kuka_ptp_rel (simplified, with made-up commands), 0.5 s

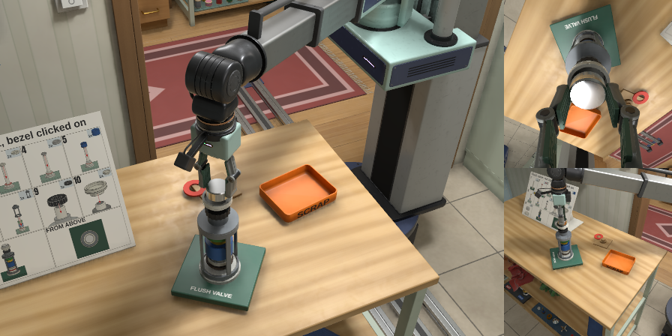R joints -38 101 220 217 0 -101 0, 745 541 258, 0 0 -100, 62 -79 0, 42. Torso joints 625. Camera 1029 1316 1021, -31 -68 -66, -91 41 1

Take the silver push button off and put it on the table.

PTP_REL {A1 -4.06, A2 0.62, A3 -30.8, A4 -30.7, A5 0.47, A6 -0.67, A7 1.10}
GRIP(34.0)
